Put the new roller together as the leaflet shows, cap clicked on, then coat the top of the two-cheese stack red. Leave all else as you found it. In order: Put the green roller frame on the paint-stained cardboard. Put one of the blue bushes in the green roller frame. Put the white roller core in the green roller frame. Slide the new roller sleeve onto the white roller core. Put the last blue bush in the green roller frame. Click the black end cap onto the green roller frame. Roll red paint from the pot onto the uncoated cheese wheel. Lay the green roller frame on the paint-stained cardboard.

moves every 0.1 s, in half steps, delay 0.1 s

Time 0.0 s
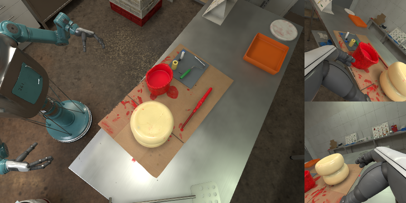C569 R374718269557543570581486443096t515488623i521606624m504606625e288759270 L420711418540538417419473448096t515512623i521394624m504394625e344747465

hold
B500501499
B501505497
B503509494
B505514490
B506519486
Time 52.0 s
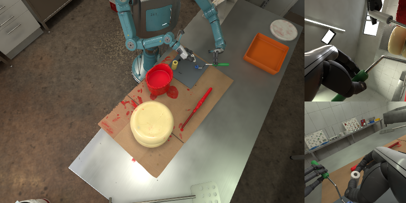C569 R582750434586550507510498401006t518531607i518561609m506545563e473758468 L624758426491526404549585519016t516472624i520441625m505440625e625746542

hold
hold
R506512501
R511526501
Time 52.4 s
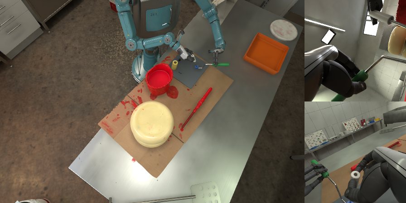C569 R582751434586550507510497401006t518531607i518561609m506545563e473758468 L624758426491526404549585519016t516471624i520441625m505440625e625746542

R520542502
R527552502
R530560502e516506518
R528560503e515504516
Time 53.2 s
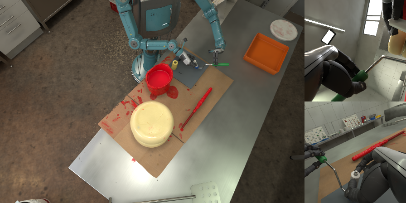C569 R591769435586550507510497401006t518531607i518561609m506545563e477759473 L624758426491526404549585519016t516471624i520441625m505440625e625746542

Re501496494
Rt499503498i501492495m500500499
hold
hold
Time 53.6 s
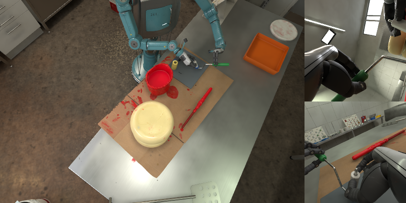C569 R591769435586550507510497401007t518531607i518561608m506545563e477758472 L624758426491526404549585519016t516471624i520441625m505440625e625746542

Rt500502499i501496498 Lt500478492i500512495
Rt500500499i501500500m500500501
Rt500499500i500501500
Rt500498500i500502500
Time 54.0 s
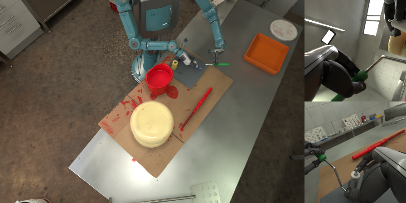C569 R591769435586550507510497401008t518531606i518562609m506545563e477758472 L624758426491526404549585519016t515471624i520440625m505440625e625746542

Rt500497501i500502500
Rt500496501i500503500
Rt499492500i499508500m500499504
Rt497489500i498513499m500500506
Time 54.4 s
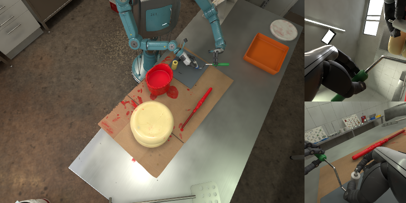C569 R591769435586550507510497401015t518525607i518566609m506544564e477758472 L624758426491526404549585519016t515471624i520440625m505440625e625746542

Rt497487506i497516505m500500506
Rt498490505m500500506
Rm500499505
hold
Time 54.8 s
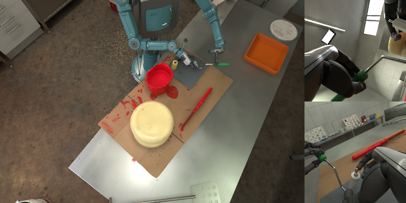C569 R591769435586550507510497401036t515512612i515582613m506544572e477758472 L624758426491526404549585519016t515471624i520440625m505440625e625746542

hold
hold
R492492499
R478482497
R461472495500500503500
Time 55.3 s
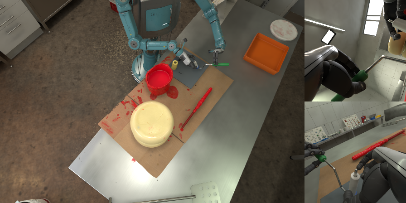C569 R589768434586550507510497401036t515511612i515582614m506543574e475759471 L624758426491526404549585519016t515471624i520440625m505440625e625746542

R445466497498496507500
R429466497496492518500e439484454
R415476498495486532500e431468437
R405484498494480541500e430456433
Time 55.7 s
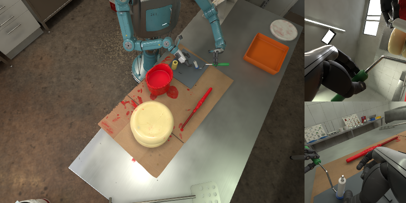C569 R575762434579561510515496401036t515511612i515582614m506543574e464756463 L624758426491526404549585519016t515471624i520440625m505440625e625746542

R400488499493478546500e434450438
R406488500493480546500e444450445
R416490500494482541500e454452454
R437502501496486531500
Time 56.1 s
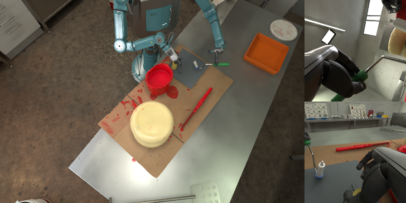C569 R554760434555582515529498404036t515511612i515582614m506543574e451746452 L624758426491526404549585519016t515471624i520440625m505440625e625746542

R464518500499492518500
R487522500499496508500
R497512500
hold
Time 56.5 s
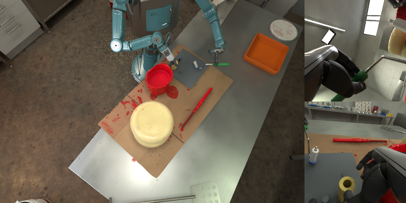C569 R549763434548586516533500406036t515511612i515582614m506543574e448745451 L624758426491526404549585519016t515471624i520440625m505440625e625746542

hold
hold
R507520502
R512538503
R515542503
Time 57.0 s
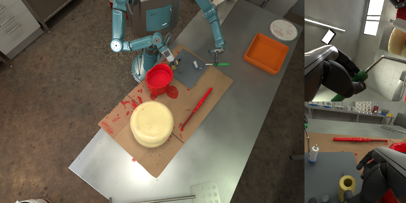C569 R551767435547587516533500406036t515511612i515582614m506543574e449746452 L624758426491526404549585519016t515471624i520440625m505440625e625746542

R512534503
R511528504
R508522504
R507512502
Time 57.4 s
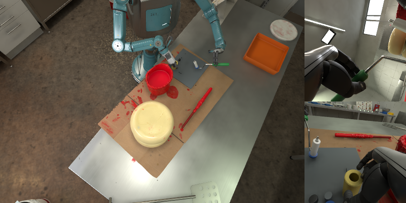C569 R553773435548586516533500406036t515511612i515582614m506543573e450749455 L624758426491526404549585519016t515471624i520440625m505440625e625746542

R501508502
Rm500500502
Rm500500503
hold
Rt501505495i501495494
Rm500501502
Rt501504496i501496496
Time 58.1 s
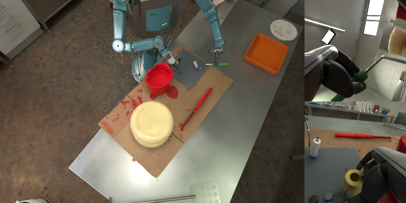C569 R553773435548587516533499406031t515514610i516579610m507543573e450749455 L624758426491526404549585519016t515471624i520440625m505440625e625746542

Rt501504498i501497499
Rt501505499i501495500
Ri500495500
Rt500499500i500495500 Lt502479493i500512496m500508496
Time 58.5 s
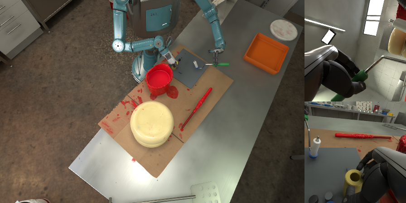C569 R553773435548587516533499406025t516519607i517574608m507544572e450749455 L624758427491526404549585519016t515471624i520440625m505440625e625746542

Ri500495500
Rt500501499i501498499
Rt500504499i501497498m500500499
Rt500507499i501495498m500500497
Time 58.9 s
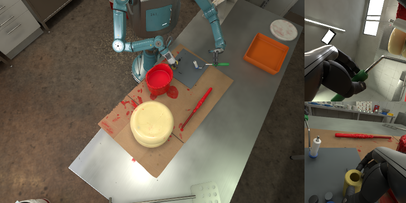C569 R553773435548587516533499406024t516518607i517571608m507544572e450749455 L624758426491526404549585519016t516471624i521440625m504440625e625746542

hold
R501496502i500494498m500500497
R500478500m500500497
R501454502502502496500m500500497e506486485
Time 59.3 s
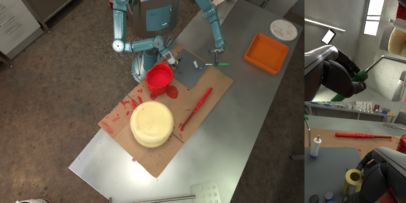C569 R553773436547587516533500406022t516520607i517571607m507544568e451749454 L624758426491526404549585519016t516471624i521440625m504440625e625746542

R502434506503508490500m500500497e507486487
R510416513505516481500e516494495
R521400517508524468500m500500497e529506505
R543404510510530461500e550514512
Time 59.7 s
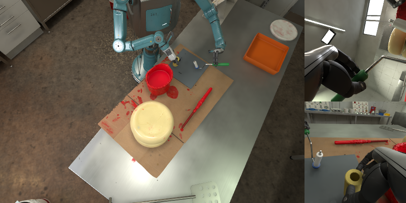C569 R555758437557581514525499403022t516520607i517571607m507544565e454748453 L624758426491526404549585519016t516471624i521440625m504440625e625746542

R569426494512532460500
R586452481512528463500m500501499
R584476478508524468500
R566498481504518476500
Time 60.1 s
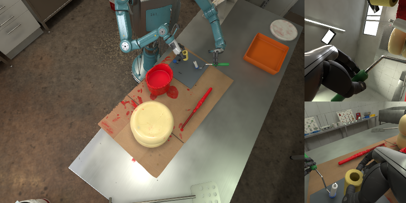C569 R570743435579561506505504400022t516520607i517571607m507544563e470751458 L624758426491526404549585519016t516471624i521440625m504440625e625746542

R541516491
R522522498
hold
hold
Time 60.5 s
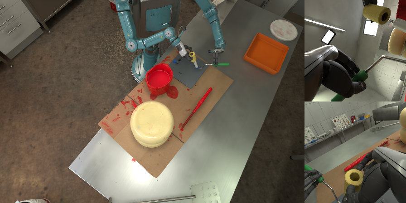C569 R579745433584555502499505400023t516520607i517571607m507545563e474752461 L624758426491526404549585519016t516471624i521440625m504440625e625746542

hold
R504512499502500493500
R510524500504500489500e490510510
R512528499
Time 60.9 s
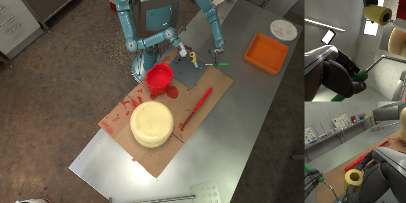C569 R579747433585552502499506400023t516520607i517571607m507545563e473753462 L624758426491526404549585519016t516471624i521440625m504440625e625746542

R511526501
R510520500
R508514501
R506510501t501505498i501495499
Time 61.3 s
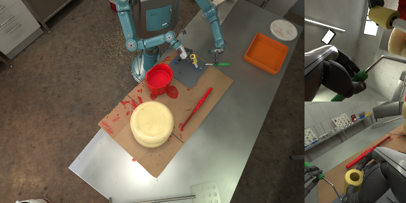C569 R582751433586551503499507400023t516520607i517571607m507545563e473754464 L624758426491526404549585519016t516471624i521440625m504440625e625746542

R504510502
R504508502
R503508500
R503506500
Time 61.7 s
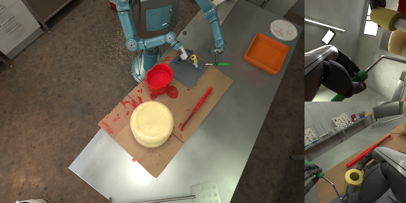C569 R583753433586551503499506400022t517520607i517571608m507545563e474755465 L624758426491526404549585519016t516471624i521440625m504440625e625746542

hold
R500500500
hold
hold
R506512501
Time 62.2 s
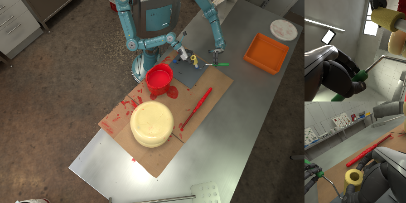C569 R583754433586551503499506400022t517520607i517571608m507545563e474755465 L624758426491526404549585519016t516471624i521440625m504440625e625746542

R514526502
R522542503
R525550503
R522548503e513504513
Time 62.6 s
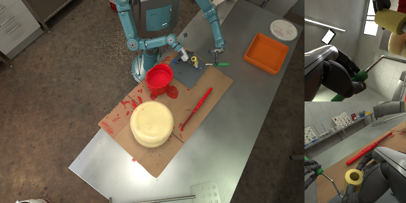C569 R586760434586551503499506400022t517520607i517571608m507545563e476756468 L624758426491526404549585519016t516471624i521440625m504440625e625746542

R520540502e511502507
R516528501
R511520501
R504512502
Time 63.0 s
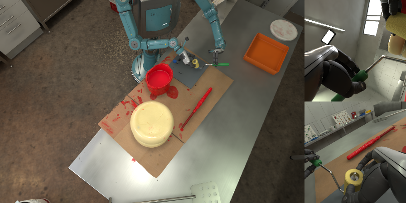C569 R590768434586551503500506400022t517520607i517571608m507545563e479757469 L624758426491526404549585519016t516471624i521440625m504440625e625746542

hold
R500500500
hold
hold
Rt499502499i500497499
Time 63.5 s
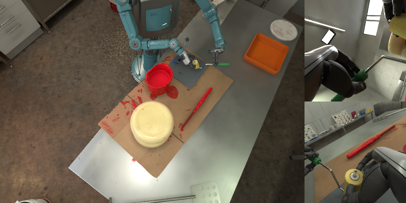C569 R590769434586551503499506400023t517520607i517572608m507545563e479757470 L624758426491526404549585519016t516471624i521440625m504440625e625746542

Rt499500500i500499500
Rt500499500i500501500
Rt500498500i500501500
Rt499497500i500502500
Rt499497500i500503500
Rt499494503i499506501m500499504
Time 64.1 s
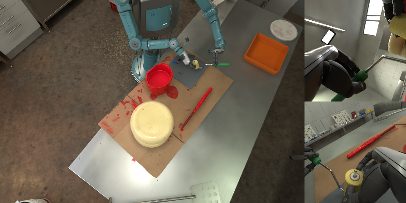C569 R590769434586551503499506400027t516518607i517574608m507545563e479757470 L624758426491526404549585519016t516471624i521440625m504440625e625746542

Rt500497501m500499506
Ri499503500m500500506
Rm500500506
Rm500500506
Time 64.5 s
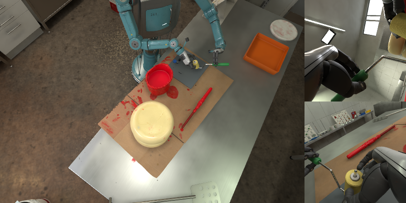C569 R590769434586551503499506400032t516514608i516579609m507544569e479757470 L624758426491526404549585519016t516471624i521440625m504440625e625746542

R499498498
R492492499
R476480498
R460474501500498503500
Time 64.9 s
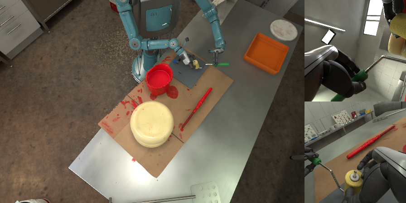C569 R589767434586551503499506400032t516514608i516579609m507544574e477757469 L624758426491526404549585519016t516471624i521440625m504440625e625746542

R451472505499498511500
R449484512498498527500
R452502520496496541500e491480469
R454516526495494552500 L500500500
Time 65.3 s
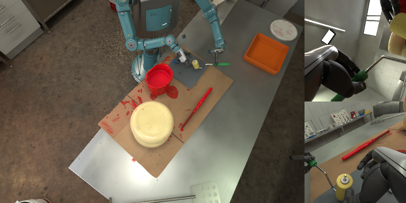C569 R579764436579561503500505400032t516514608i516579609m507544574e472756465 L624758426491526404549585519016t516471624i521440625m504440625e625746542

R455520527495494555500
R455520530496494556500
R456522532496494556500
R457522529496494556500e532476485
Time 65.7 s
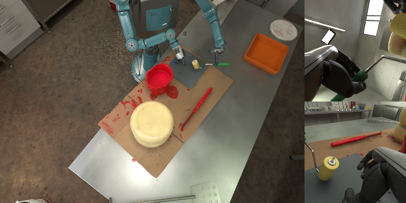C569 R568768442550586503502502400032t516514608i516579609m507544574e475752461 L624758426491526404549585519016t516471624i521440625m504440625e625746542

R458524530496494556500e533476487
R458522528495494555500
R464520525495494549500
R474524518497496535500
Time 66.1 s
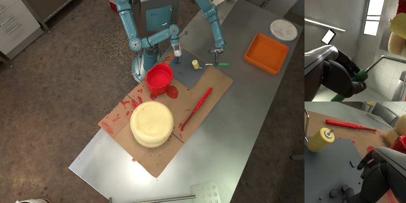C569 R558774447514599501506500400032t516514608i516579609m507544574e482748459 L624758426491526404549585519016t516471624i521440625m504440625e625746542

R484532512499498521500
R491530505500500510500
hold
hold
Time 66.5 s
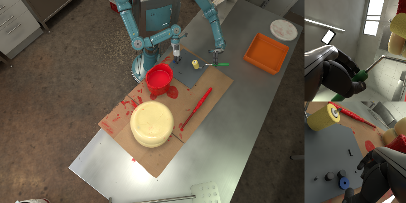C569 R554779449500600500507500400032t516514608i516579609m507544574e483748461 L624758426491526404549585519016t516471624i521440625m504440625e625746542

hold
R502516499t500505498i501495499
R502532499
R500538500
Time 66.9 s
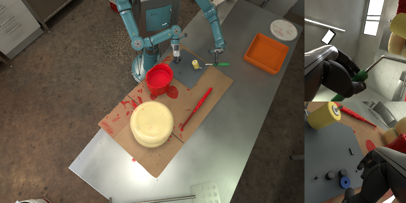C569 R554782449500600500507500400028t516517607i516577608m507544574e482749461 L624758426491526404549585519016t516471624i521440625m504440625e625746542

R500534500
R500530500t500503500i500497499m500500499
R500522500t501500500i500499499m499500500
R498512501t500502500i500497499m500500499
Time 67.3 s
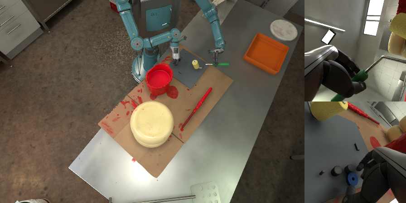C569 R554788449500600500507500400023t516520606i517573607m507544574e481751463 L624758426491526404549585519016t516471624i521440625m504440625e625746542

Rt501500500i500501500m500500501
R500500500i500501501
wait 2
Rt500505500i500495500
hold
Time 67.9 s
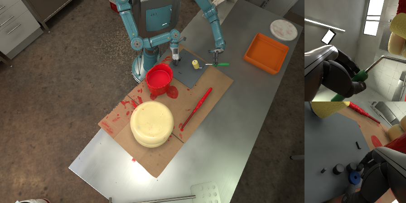C569 R554789449500600500507500400023t517520606i517573607m506544574e481751463 L624758426491526404549585519016t516471624i521440625m504440625e625746542

R500502500
Rt500502500i501495500
Rt500502500
Rt500502500i500496500
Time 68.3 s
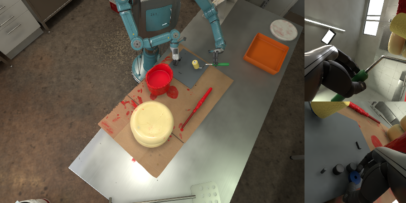C569 R554789449500600500507500400015t517525606i517567607m506544574e481751463 L624758426491526404549585519016t516471624i521440625m504440625e625746542

Rt500499500i500499500
Rt500501499i500498499m500500498
Rt500504498i501496498m500500497
Rm500500497
